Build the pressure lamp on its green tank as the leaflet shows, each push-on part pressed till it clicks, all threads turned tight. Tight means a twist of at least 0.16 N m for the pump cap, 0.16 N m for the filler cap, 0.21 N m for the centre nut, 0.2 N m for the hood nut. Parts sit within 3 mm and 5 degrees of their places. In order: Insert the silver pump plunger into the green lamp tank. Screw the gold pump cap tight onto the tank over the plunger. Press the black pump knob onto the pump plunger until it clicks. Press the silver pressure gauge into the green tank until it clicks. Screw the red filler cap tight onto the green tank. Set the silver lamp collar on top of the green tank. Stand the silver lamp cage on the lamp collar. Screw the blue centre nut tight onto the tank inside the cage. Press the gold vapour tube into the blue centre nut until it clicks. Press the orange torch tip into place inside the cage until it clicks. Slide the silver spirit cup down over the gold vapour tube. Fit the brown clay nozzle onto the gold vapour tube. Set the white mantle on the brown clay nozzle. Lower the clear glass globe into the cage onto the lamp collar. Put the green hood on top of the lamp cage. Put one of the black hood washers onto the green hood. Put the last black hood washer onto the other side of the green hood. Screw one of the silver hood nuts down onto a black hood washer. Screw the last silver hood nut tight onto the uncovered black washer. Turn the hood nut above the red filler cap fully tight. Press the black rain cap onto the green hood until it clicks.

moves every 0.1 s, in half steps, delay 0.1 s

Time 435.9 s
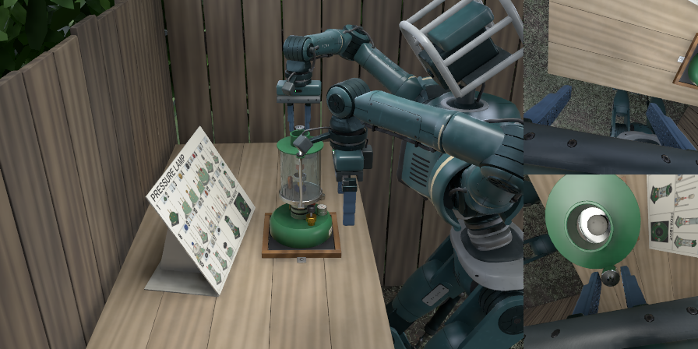C527 R520645604499600501400499504030e562604665 L535637488500600500506500600110e588589435

R500502500500388500500
R500502500500388500500e492516501
R500500500500388500500
R500498500500388500500
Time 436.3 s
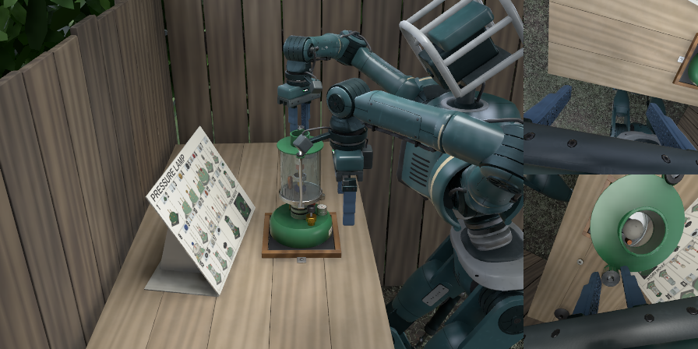C527 R520645604499600501430500429030e560607666 L535637488500600500506500600110e588589435

R500500500501388498500e493512500
R500502500501388498500
R500500500500388500500
R500500500500404500491e494512501
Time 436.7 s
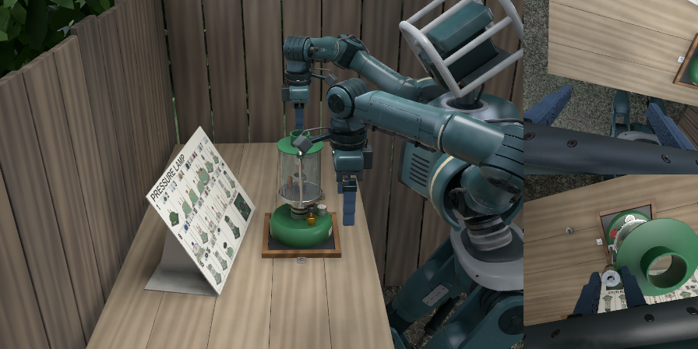C527 R520645604500600501506501400030e558611666 L535637488500600500506500600110e588589435

R500500500500480500500
R500500500500564500500
R500500500500604500500
R500500500500614500500e510480500
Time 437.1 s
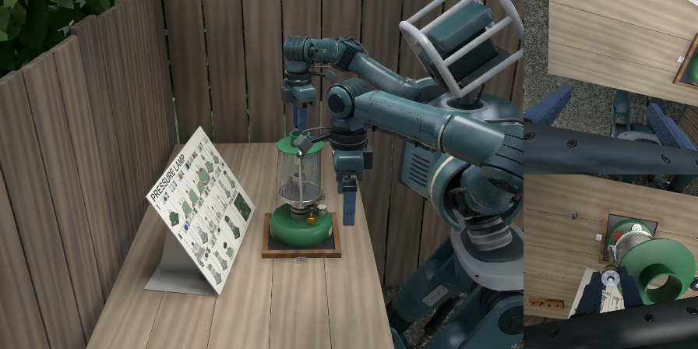C527 R520645604499600501523501403025e558612666 L535637488500600500506500600110e588589435

R500500500500612500500
R500500500500612500500
R500500500500612500500e510482500
R500500500500612500500
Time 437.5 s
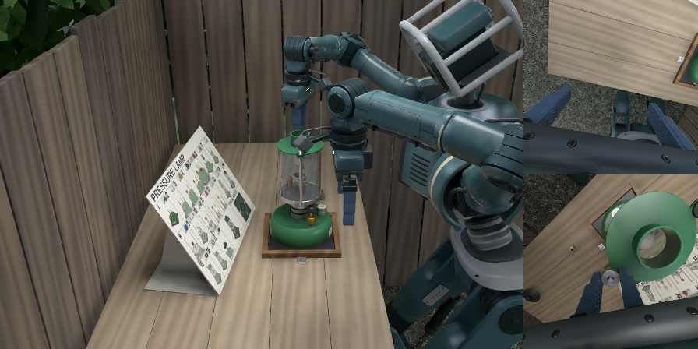C527 R520645604500600500443500418025e560608666 L535637488500600500506500600110e588589435

R500500500500612500500
R500500500500612500500e510482497
R500500500500612500500
R500500500500612500500
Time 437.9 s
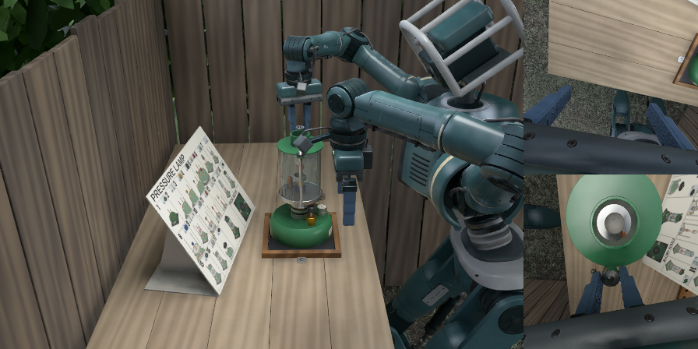C527 R520645604500600500401500486025e562604666 L535637488500600500506500600110e588589435

R500500500500610500500e511480496
R500500500500612500500
R500500500500612500500
R500500500501612498500e510478493
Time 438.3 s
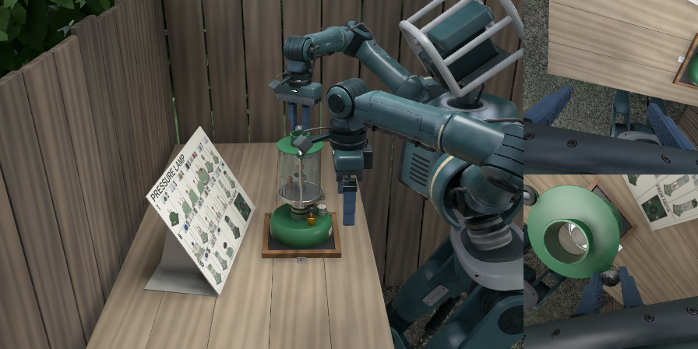C527 R520645604499600500423499564025e564600665 L535637488500600500506500600110e588589435

R500500500501610498500
R498500499500612500500
R498500499500612500500e513478493
R498500499500612500500
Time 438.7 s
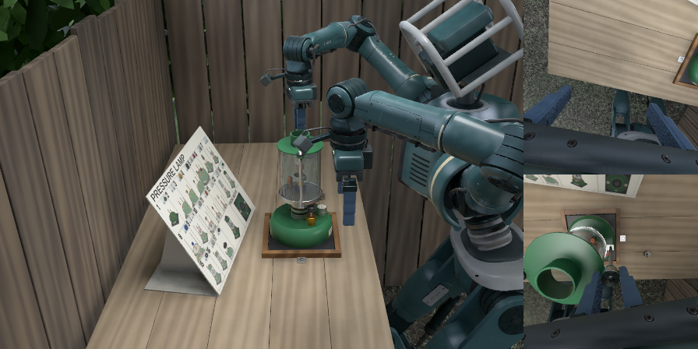C527 R520645604500600501496499600025e566596664 L535637488500600500506500600110e588589435

R498500499500612500500
R500500500500612500500e513474490
R500500500500612500500
R498500499500604500500
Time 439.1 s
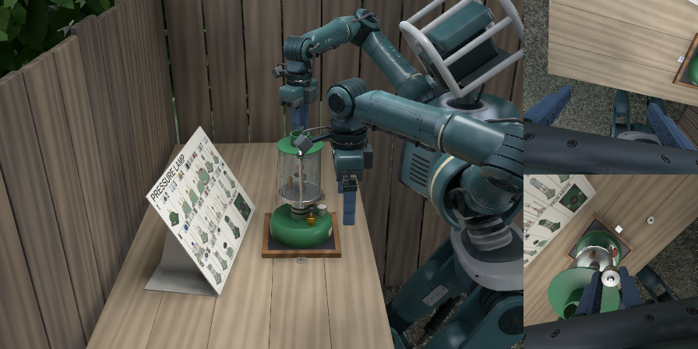C527 R520646604500600500571500570025e569591662 L535637488500600500506500600110e588589435

R500500500500564500500
R500500500500524500500
hold
hold
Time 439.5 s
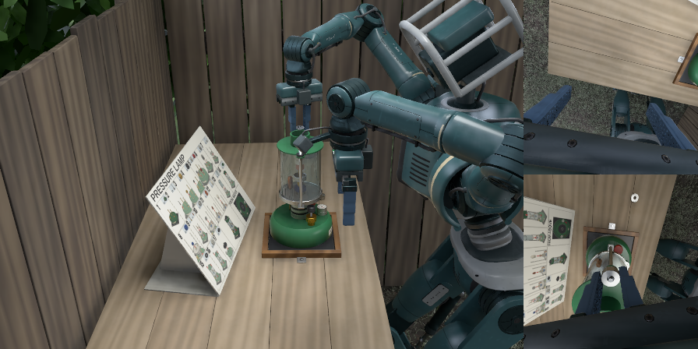C527 R520646604500600500596500527025e571588660 L535637488500600500506500600110e588589435

R500500500500452500510
R500500500500406500504e490518507
R500500500500390500500
R500500500500388500500
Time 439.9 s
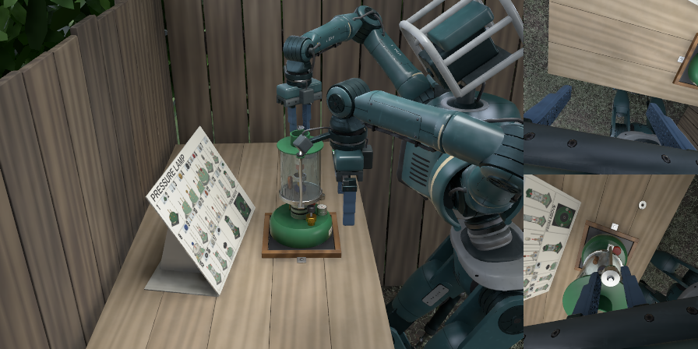C527 R520646604500600500582500557030e569590661 L535637488500600500506500600110e588589435

R499500502500388500500
R499500502500390500500e490518507
R500500500500390500500
R500500500499388502500
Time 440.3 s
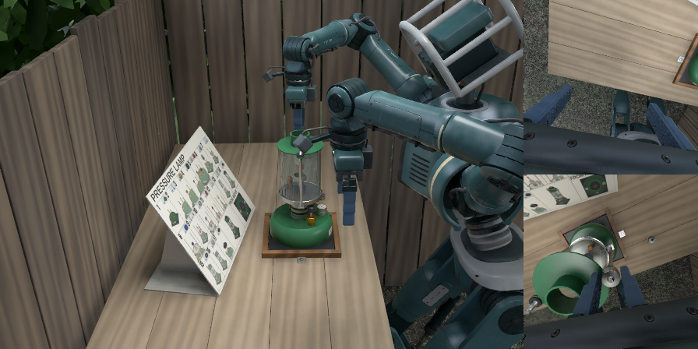C527 R520646604500600500513500599029e567595663 L535637488500600500506500600110e588589435

R500502500500388500500
R500500500500390500500e490516503
R500500500500388500500
R500500500500388500500
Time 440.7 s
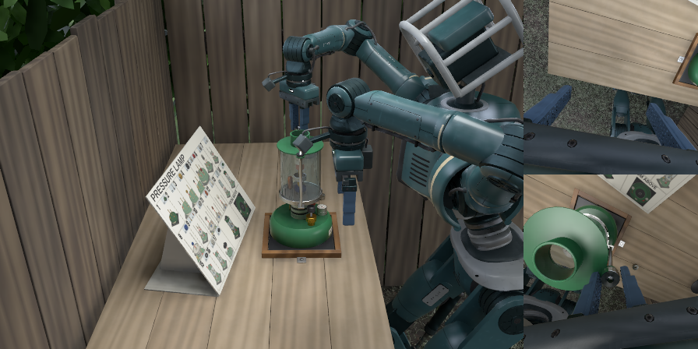C527 R520646604500600501436499577029e564600664 L535637488500600500506500600110e588589435

R500500500500390500500e492516504
R500500500500388500500
R500500500500388500500
R500502500500404500488e493514502
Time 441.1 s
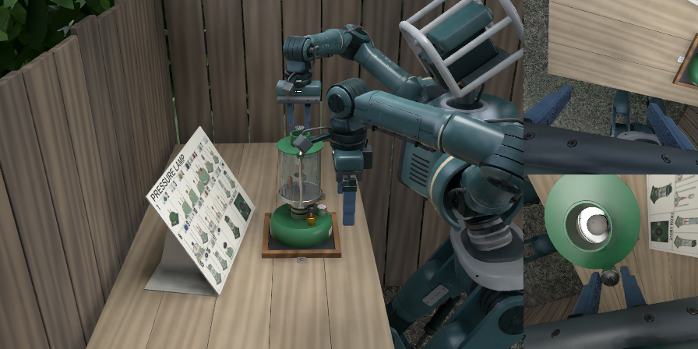C527 R520645604499600501400499504029e562604665 L535637488500600500506500600110e588589435

R500500500500482500500
R500500500500564500500
R500500500500604500500e510482497
R500500500500610500500
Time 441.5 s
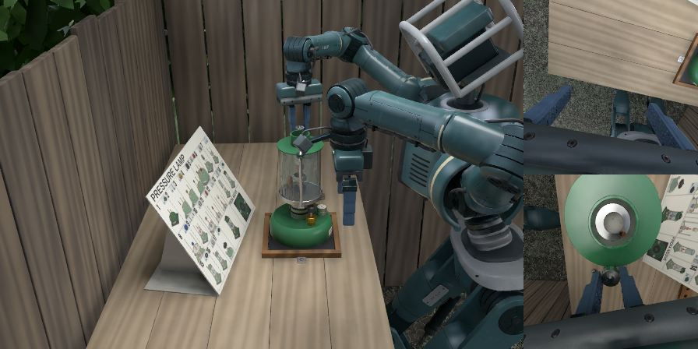C527 R520646604499600501401500488025e562605665 L535637488500600500506500600110e588589435

R500500500500612500500
R498500499500612500500e511478496
R498500499500612500500
R498500499500612500500
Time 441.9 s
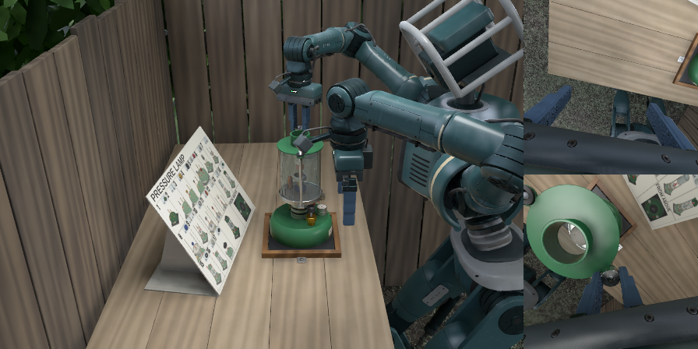C527 R520646604500600501424499565025e564601665 L535637488500600500506500600110e588589435

R498500499500612500500
R498500499500612500500e513476493
R498500499500612500500
R498500499500612500500
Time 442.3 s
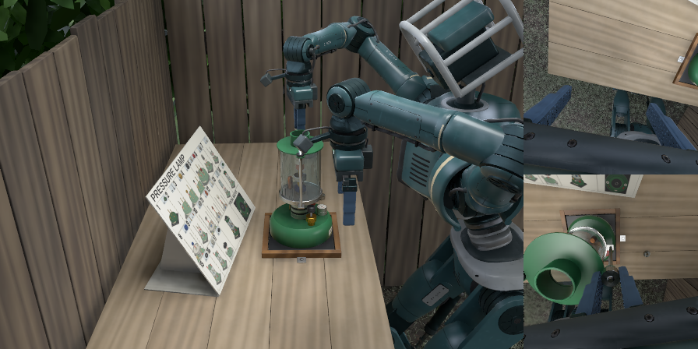C527 R520646604500600501496499600025e566596663 L535637488500600500506500600110e588589435

R497498500500610500500
R497498500500612500500e514474488
R497498500500612500500
R497498500500602500500
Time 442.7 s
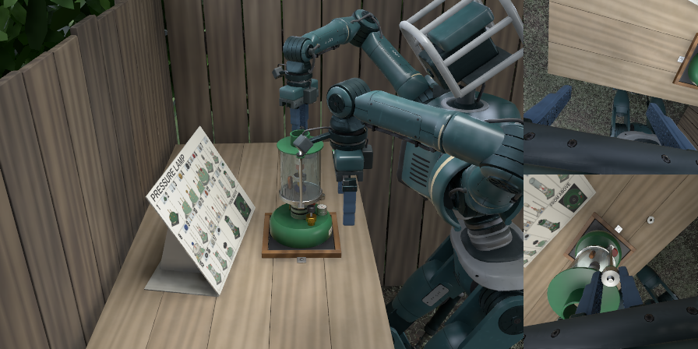C527 R520646604500600500571500570025e569592662 L535637488500600500506500600110e588589435

R499498502500564500500
R499498502500524500500
hold
hold
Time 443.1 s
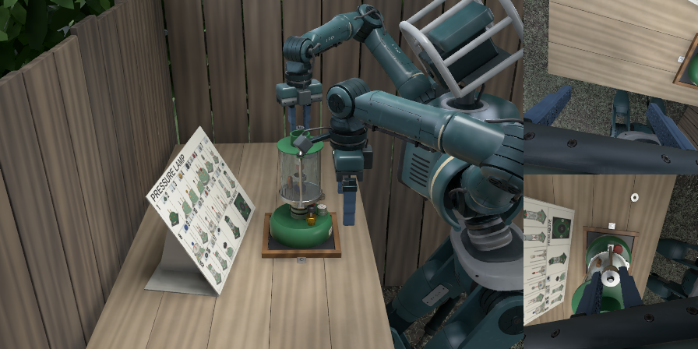C527 R520646604500600500596500527025e570589660 L535637488500600500506500600110e588589435

R499498502502498501510
hold
R500500500
hold
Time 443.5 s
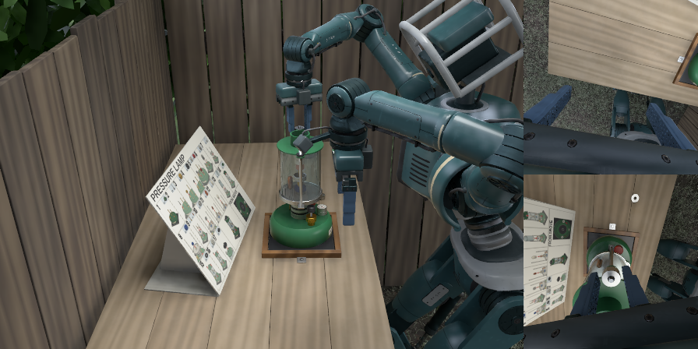C527 R520646604499600501596501528035e570589660 L535637488500600500506500600110e588589435

hold
hold
R500466500
R504436505500498500500
R513444525500486500500e527492511
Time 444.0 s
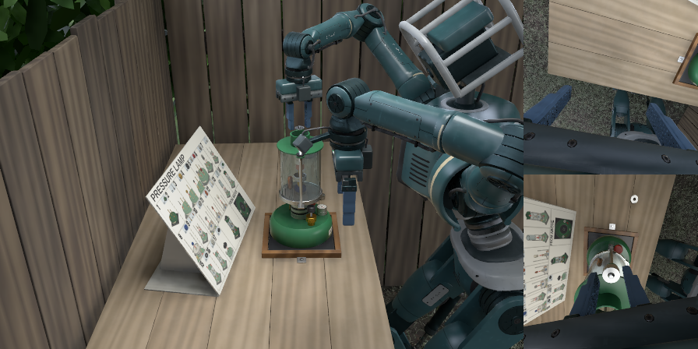C527 R520641604499600501596501528035e571588660 L535637488500600500506500600110e588589435

R525472549500472500512
R531500561500464500500
R531524564500464500500
R531552561501466498500
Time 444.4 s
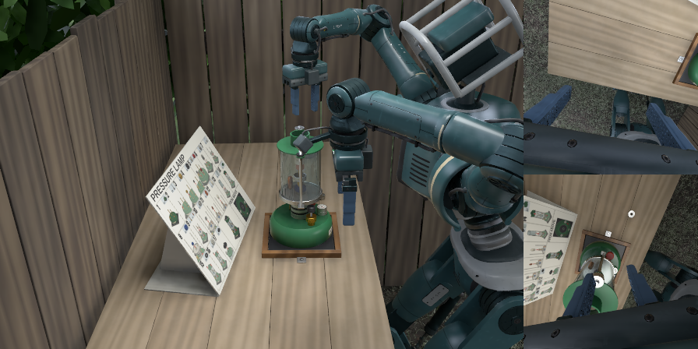C527 R526638617499600500586501550047e580593669 L535637488500600500506500600110e588589435

R530576556501468498500
R523594545500474500500
R517600533500482500500
R515604529501484498500
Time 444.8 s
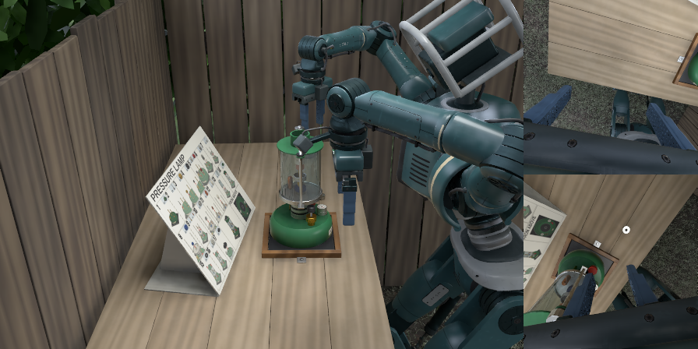C527 R531654626499600500576500565047e584604677 L535637489500600500506500600110e588589435

R515606527500484500500e515572529
R514606528500484500500e518572526
R515606529502486501500e523564520
R515604529502486501500e522560514
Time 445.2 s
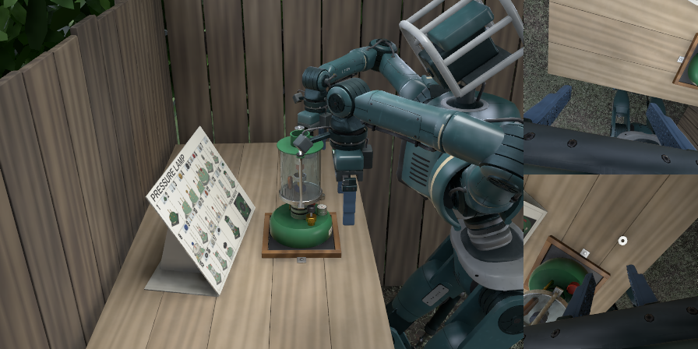C527 R534677632500600501568500574047e588619684 L535637488500600500506500600110e588589435

R514602528500484500500e523554513
R514600528500484500500e520544507
R513598525500486500500
R509578517500492500500
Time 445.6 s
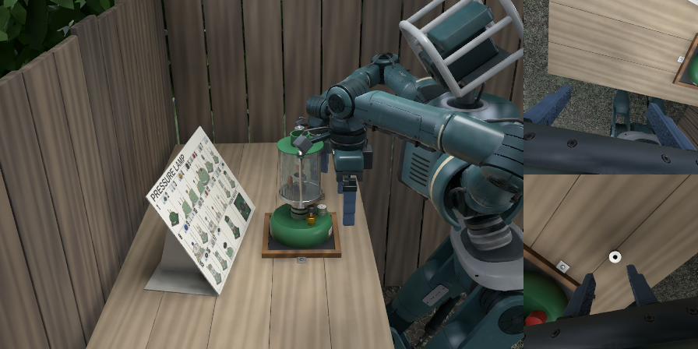C527 R537701639500600501557500582047e593632687 L535637488500600500506500600110e588589435

R507558508500496500500
R502532501
hold
hold
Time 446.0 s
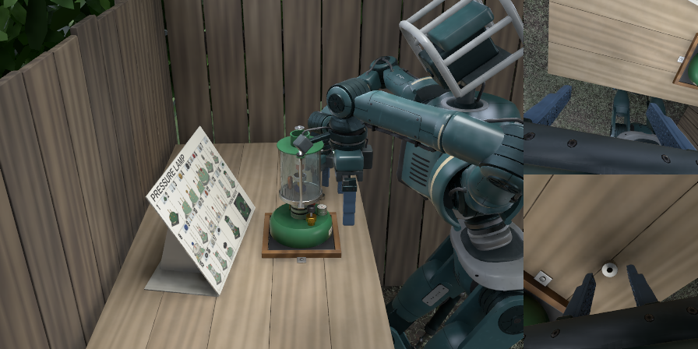C527 R538710640500600501556500583047e593633687 L535637488500600500506500600110e588589435

hold
hold
hold
R499498502
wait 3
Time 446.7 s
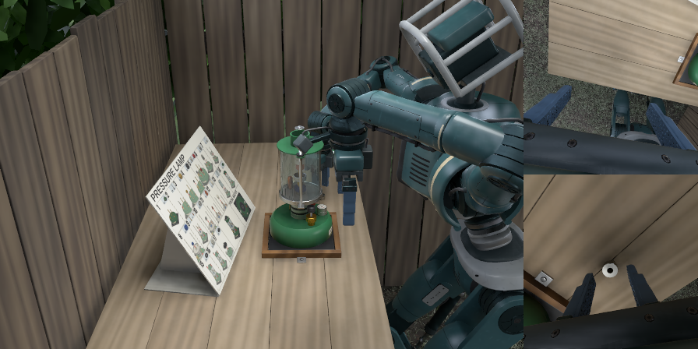C527 R538709640500600501556500583047e593633687 L535637488500600500506500600110e588589435

R500516497
R501532496500500500487
R501534496
R501524498
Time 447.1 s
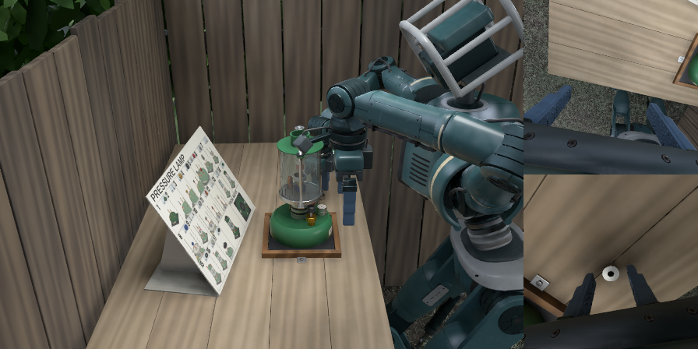C527 R537714639500600501556500583037e591634686 L535637488500600500506500600110e588589435

R500514500e500508503
hold
hold
R500498500502500501479
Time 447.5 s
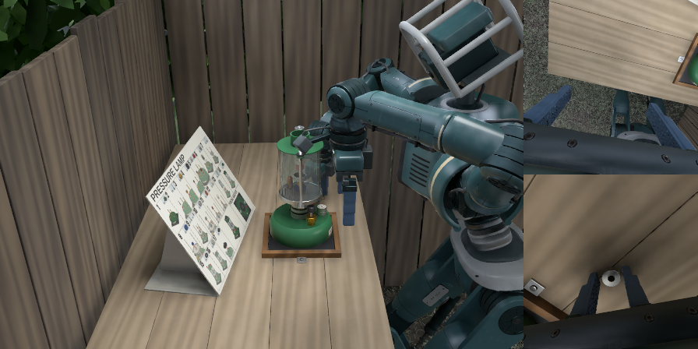C527 R538716639500600500556500583034e590635686 L535637488500600500506500600110e588589435

hold
hold
hold
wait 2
R500466500
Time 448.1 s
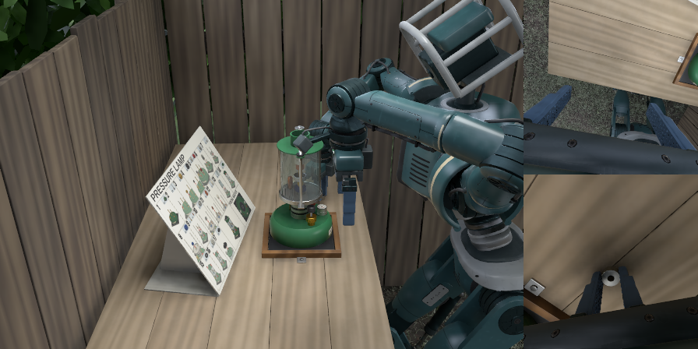C527 R538716639499600501556500583025e590635686 L535637488500600500506500600110e588589435

R500430500
R500406500
R500396497500498500500
R501392486500494500500
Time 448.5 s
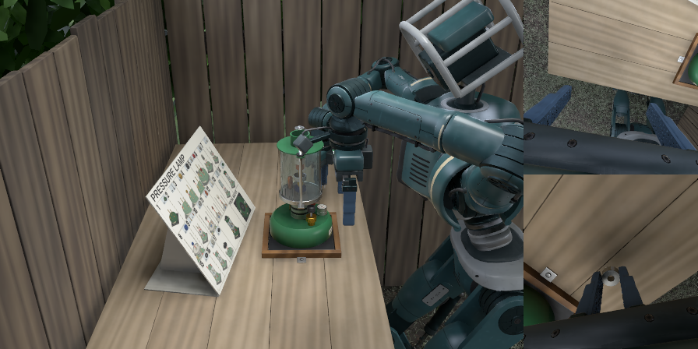C527 R538703639499600501556500583025e594634687 L535637488500600500506500600110e588589435

R505396474501490498500
R507402458501484498500
R508408443498478499500e461454488
R511416433498474499500e454450485
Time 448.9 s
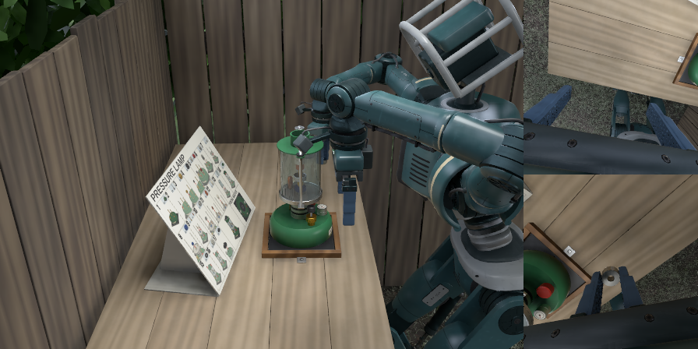C527 R538681634499600502550499587025e593629686 L535637488500600500506500600110e588589435

R513420427500472500500e447446477
R511422426500472500500
R510420424498472499500
R505422424498472499500
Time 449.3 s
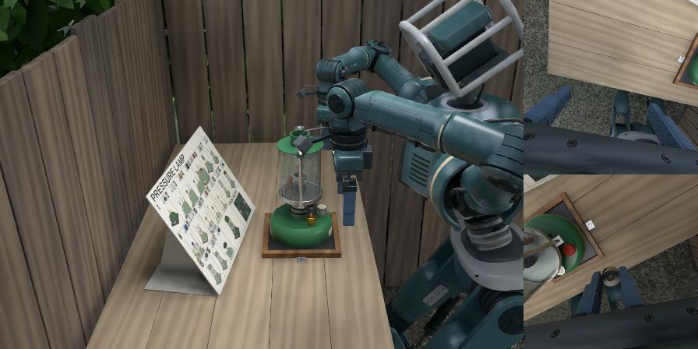C527 R541663619498600502531499595025e582618682 L535638488500600500506500600110e588589435

R500424422500470500500
R485428421500466500500
R474434419498464499500e443442433
R461444420498464499500
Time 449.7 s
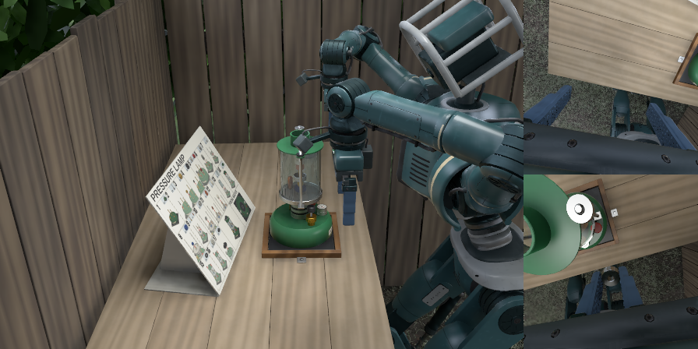C527 R541646602499600502509499600025e569604670 L535637488500600500506500600110e588589435

R451450422499464502500
R443458426499464502500
R436462429500464500500
R437466431500464500500
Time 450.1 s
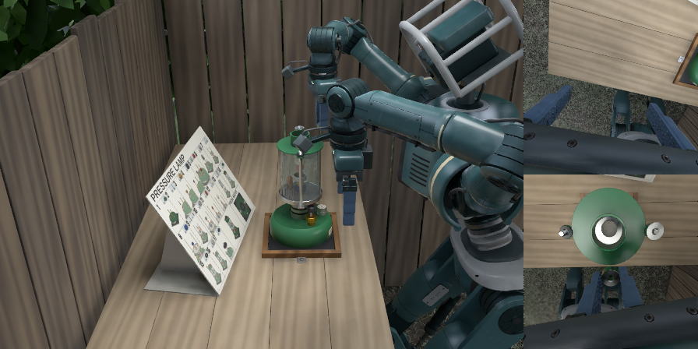C527 R531635585499600501481499598025e557596654 L535637488500600500506500600110e588589435

R440474437499468502500
R457498454499476502500
R475524473499486502500
R489542489e491510498
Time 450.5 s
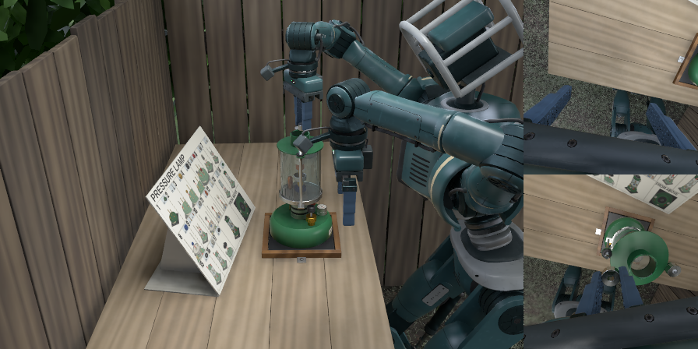C527 R520630571499600501459499591025e547594639 L535637488500600500506500600110e588589435

R497544498
R500526503500500500500
R500510503
hold
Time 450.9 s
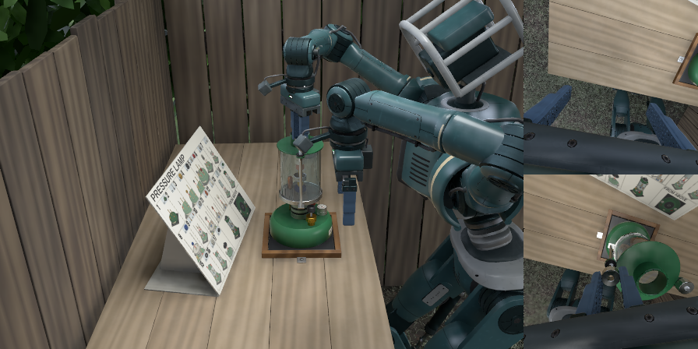C527 R518638570499600500457499590025e546597639 L535637488500600500506500600110e588589435

hold
hold
R501502498
R501506498503500500500
R500508500
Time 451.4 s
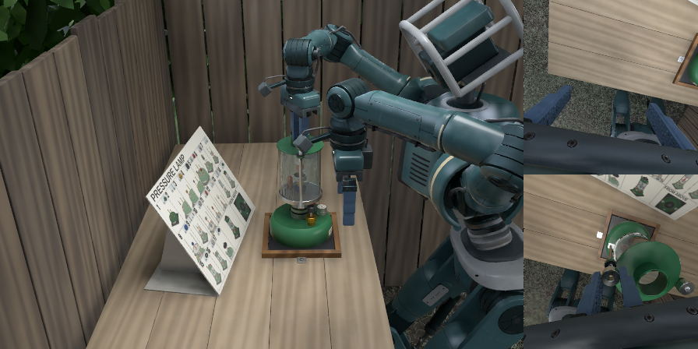C527 R518639570499600501457499590025e546597639 L535637488500600500506500600110e588589435

R500510500
R500510500
R500508500
R500508500
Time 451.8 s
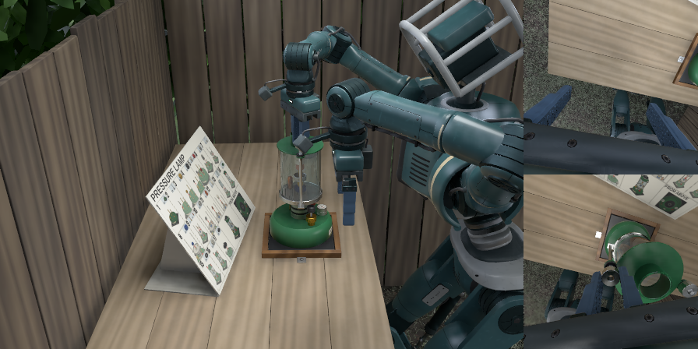C527 R518641570499600502456498590025e545597639 L535637488500600500506500600110e588589435

R500510500
R499510502
R499510502
R500510500
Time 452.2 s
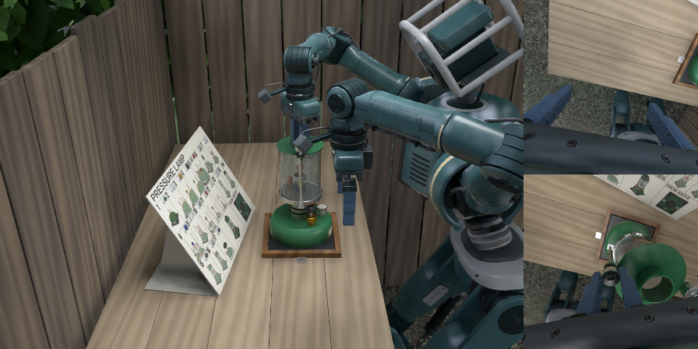C527 R518643570499600501457498590025e545598639 L535637488500600500506500600110e588589435

R501510498
hold
hold
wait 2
R500500500500540500506
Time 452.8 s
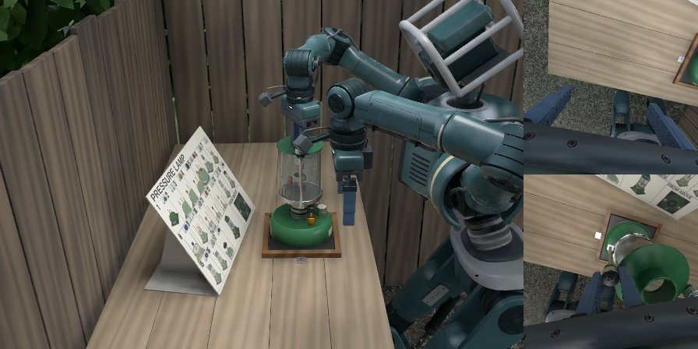C527 R518644570499600501457498590025e545599639 L535637488500600500506500600110e588589435

R500500500499580502500
R500500500499594502500
R498500499499594502500
R498502499500596500500
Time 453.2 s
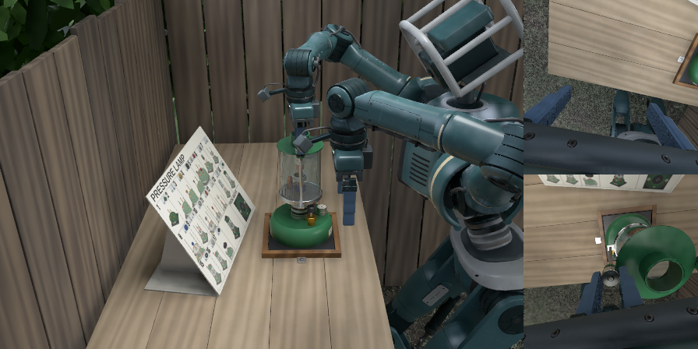C527 R518644570499600501501499600025e546596639 L535637488500600500506500600110e588589435

R498502499500596500500e518472493
R498502499499596502500
R498502499499582502510
R498502499500510500504
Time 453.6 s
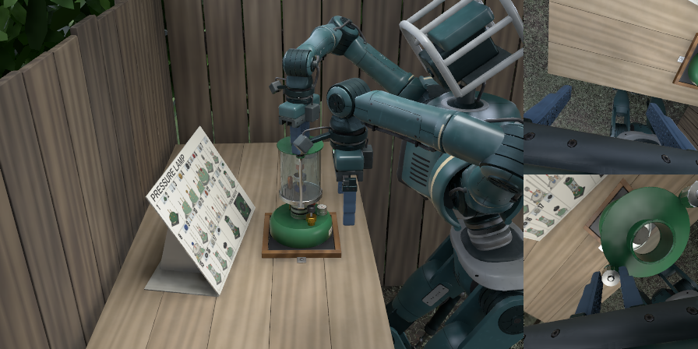C527 R518645570499600501567499575025e550591638 L535637488500600500506500600110e588589435

R498502499500432500500
R500500500500396500500
R502500501500388500500
R500500500500388500500e486524505
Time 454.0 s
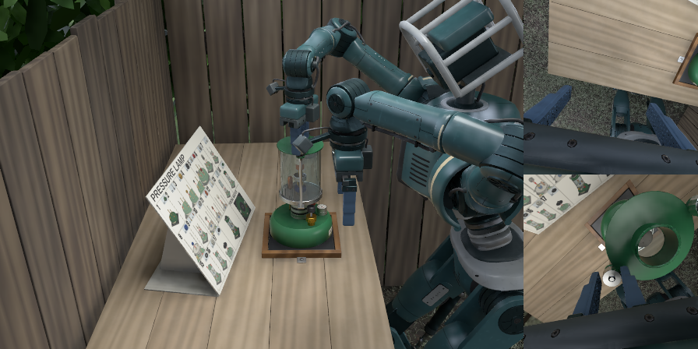C527 R518645570499600501543499590029e548593639 L535637488500600500506500600110e588589435

R500500500501388498500
R500500500501388498500
R500502500500388500500
R500500500498388499500
